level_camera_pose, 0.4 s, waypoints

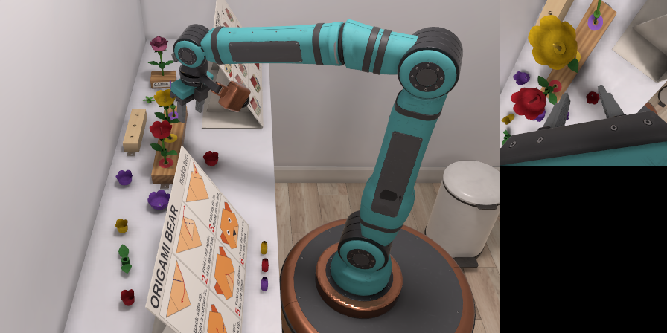R -162 887 1193, -13 99 12, 68 0 73, 53. Base. Camera 1048, 0 67 74, 100 0 0
R459722548487599512568500573053 B500500500

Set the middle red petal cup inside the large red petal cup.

R472746540
